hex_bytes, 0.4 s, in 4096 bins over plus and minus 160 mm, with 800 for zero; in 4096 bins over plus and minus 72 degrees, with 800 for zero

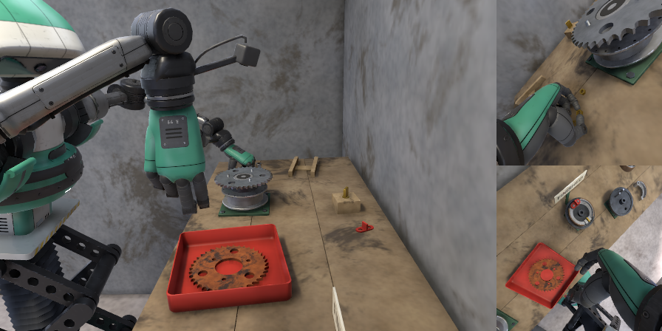R -92 190 485, -6 76 64, 6 65 -76, 39, tips 16 19 124, 24 74 125, 6 73 125, -10 40 66, -22 39 60. L -46 433 1090, 0 100 0, -92 0 39, 2, tips 18 -34 106, 18 -58 107, 6 -44 64, -10 -41 57, -22 -41 52. Base. Camera 1249, -2 32 95, 100 7 0

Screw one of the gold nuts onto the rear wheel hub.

8008008008008008009818008008008008008008008008008008008008008008008018077697FF8017C7FFF800800800800800800800800800800800800800800800800800800
